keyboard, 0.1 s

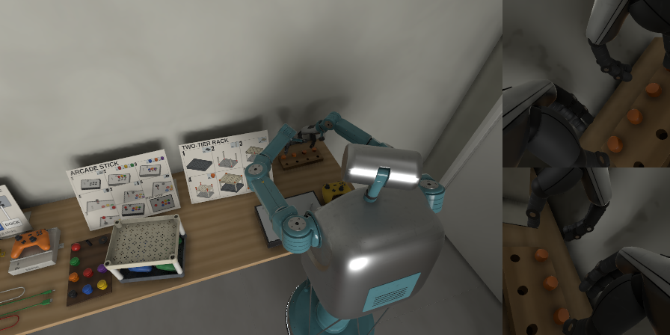R 257 1099 1120, 0 100 -1, -79 1 62, 42, tips 15 18 124, 21 75 125, 4 76 125. L 143 1091 1085, 0 100 -1, 2 -1 -100, 43, tips 15 -18 125, 21 -76 126, 4 -76 126. Base. Camera 1207, -2 75 66, 100 3 0

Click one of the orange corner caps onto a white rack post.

R> f12 w2 L> a1 f14 w2
